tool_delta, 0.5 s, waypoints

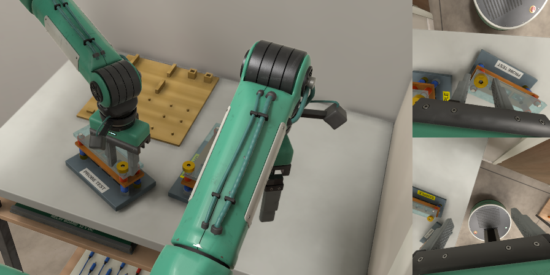R 107 617 565, 0 100 0, 15 0 -99, 110. L -135 812 786, 0 100 0, -89 0 46, 41. Base. Camera 917, 3 68 73, 100 -5 0

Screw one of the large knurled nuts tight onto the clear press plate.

R500500500 L501501500500501366500 B500500500
